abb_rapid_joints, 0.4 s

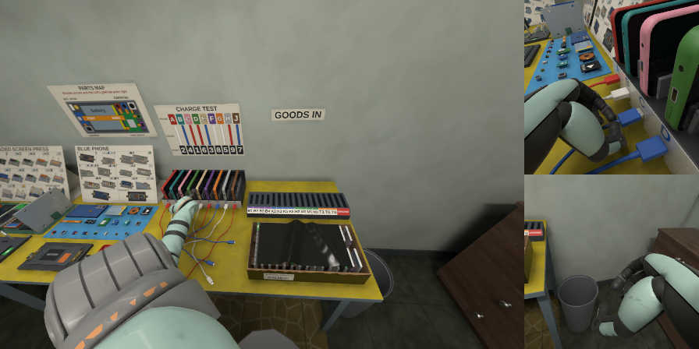R joints -6 62 6 128 88 -64 60, 380 -284 1015, 2 57 -82, 100 -3 0, 14, tips 14 21 91, 14 58 92, 6 37 62. L joints -5 26 43 79 4 -74 132, 215 749 820, 42 40 -82, 69 -72 0, 0, tips 15 -31 89, 16 -45 90, 5 -36 61. Torso joints 319. Base. Head 43 35. Camera 83 61 1462, 56 56 -61, 69 -73 -4
T_ROB_R: MoveAbsJ [-6.2,62.5,5.8,128.2,88.0,-63.7,60.0], vmax, fine, tool0;
T_ROB_R: g_MoveTo 13.5;
T_ROB_R: Set_thumb [14.3,21.2,90.9];
T_ROB_R: Set_index [14.1,57.7,91.7];
T_ROB_R: Set_middle [5.6,36.9,62.2];
T_ROB_L: MoveAbsJ [-5.0,26.2,43.0,79.0,3.5,-74.4,132.0], vmax, fine, tool0;
T_ROB_L: g_MoveTo 0.0;
T_ROB_L: Set_thumb [14.7,-30.7,89.1];
T_ROB_L: Set_index [16.0,-44.9,90.1];
T_ROB_L: Set_middle [5.4,-36.5,61.1];
Set_torso [318.8];
Set_base [0.0,0.0,0.0];
Set_head [43.4,35.4];

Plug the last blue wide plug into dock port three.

T_ROB_R: MoveAbsJ [-5.9,62.5,5.6,128.2,87.8,-63.8,60.2], vmax, fine, tool0;
T_ROB_R: Set_thumb [14.3,21.3,90.9];
T_ROB_R: Set_index [14.1,58.4,91.7];
T_ROB_R: Set_middle [5.6,36.9,62.3];
T_ROB_L: MoveAbsJ [-3.6,27.4,42.8,76.6,3.1,-73.9,132.0], vmax, fine, tool0;
T_ROB_L: Set_thumb [14.7,-30.7,91.1];
T_ROB_L: Set_index [15.0,-48.9,92.1];
T_ROB_L: Set_middle [5.4,-36.5,62.1];
Set_base [-0.1,0.0,0.0];
